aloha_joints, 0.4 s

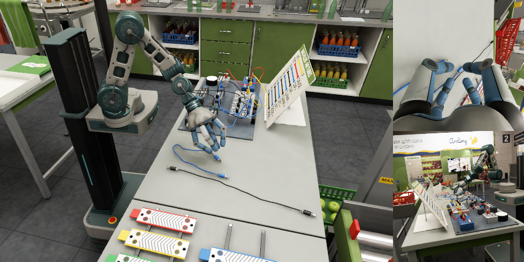R joints 80 -100 14 136 38 1 92, 499 -236 926, 56 -45 -69, -6 -86 51, 35, tips 0 -27 158, 27 0 157, 0 27 157, -27 0 157. Torso joints 567. Base. Camera 563 -1046 1584, -13 80 -59, 99 16 -1
[1.398, -1.738, 0.248, 2.373, 0.660, 0.018, 1.609, 0.22, 0.000, -0.027, 0.158, 0.027, 0.000, 0.157, 0.000, 0.027, 0.157, -0.027, 0.000, 0.157, 0.567, 0.000, 0.000, 0.000]

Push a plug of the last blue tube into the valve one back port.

[1.379, -1.636, 0.348, 2.326, 0.531, -0.032, 1.552, 0.22, 0.000, -0.027, 0.158, 0.027, 0.000, 0.157, 0.000, 0.027, 0.157, -0.027, 0.000, 0.157, 0.567, 0.000, 0.000, 0.000]
